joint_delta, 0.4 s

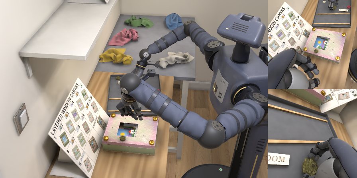R joints 74 87 -98 100 115 -37 -50, 450 -424 23, 0 0 -100, 72 69 0, 36, tips 15 21 124, 24 72 125, 6 73 125, -10 40 58, -21 40 53. L joints 106 39 -81 75 116 -98 -13, 530 191 345, -36 14 -92, -45 84 30, 4, tips 15 -37 125, 24 -56 125, 6 -56 125, -10 -40 67, -22 -39 60. Torso joints 656. Base. Camera 664 1133 1165, -10 -80 -59, -99 14 -2

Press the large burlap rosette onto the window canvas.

R517504523551433479596486t501511498i500495499m500494499r500501498l500501498 L500500500499500500499499t500500500i500500500m500500500r500500500l500500500 B500500500
